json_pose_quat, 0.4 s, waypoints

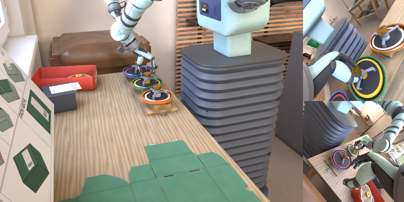R 381 -350 192, 0 0 -100, -13 99 0, 42, tips 13 12 104, 20 67 105, 5 66 105. L 341 -57 88, -1 0 -100, 96 -30 -1, 22, tips 14 -22 104, 20 -56 106, 5 -57 105. Base. Camera 671 1127 529, -25 -87 -42, -96 29 -2
{"right": {"position": [0.381, -0.350, 0.192], "rotation": [0.001, 0.064, -0.998, 0.000], "gripper": 0.042, "thumb": [0.013, 0.012, 0.104], "index": [0.020, 0.067, 0.105], "middle": [0.005, 0.066, 0.105]}, "left": {"position": [0.341, -0.057, 0.088], "rotation": [0.002, -0.805, -0.594, 0.003], "gripper": 0.022, "thumb": [0.014, -0.022, 0.104], "index": [0.020, -0.056, 0.106], "middle": [0.005, -0.057, 0.105]}, "base": [0.000, 0.000, 0.000]}

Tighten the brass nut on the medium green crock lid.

{"left": {"position": [0.342, -0.059, 0.088], "rotation": [0.002, -0.806, -0.592, 0.003], "gripper": 0.029, "thumb": [0.014, -0.018, 0.104], "index": [0.021, -0.060, 0.106], "middle": [0.005, -0.060, 0.105]}}
